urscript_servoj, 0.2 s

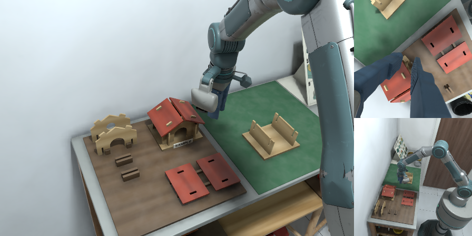R joints -4 41 95 0 43 -47, 617 44 155, 0 0 -100, -79 62 0, 23. Torso joints 309. Base. Camera -72 282 778, 73 -13 -67, -14 -99 5
servoj([-0.0762, 0.7211, 1.6632, -0.0062, 0.7523, -0.8257])
rq_move(190)
set_torso([0.309])
set_base([0.000, 0.000, 0.0000])

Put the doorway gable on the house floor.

servoj([-0.1414, 0.7277, 1.6440, 0.0040, 0.7603, -0.9298])
